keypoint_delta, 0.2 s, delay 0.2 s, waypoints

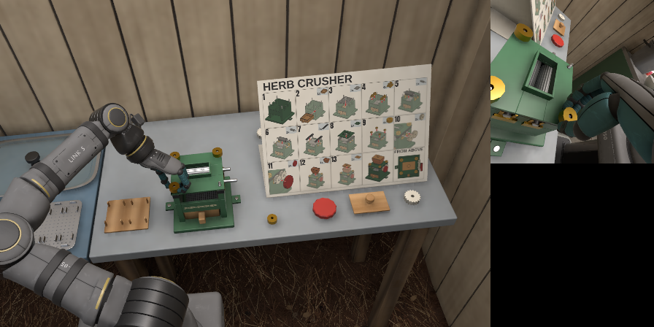R -203 817 665, 1 100 0, 95 -1 -32, 16, tips 9 23 104, 18 50 104, 4 54 104. Base. Camera 956, -4 75 66, 100 5 0

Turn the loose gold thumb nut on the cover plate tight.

R501500499515499498481500502t506523492i499490496m500493498 B499500500
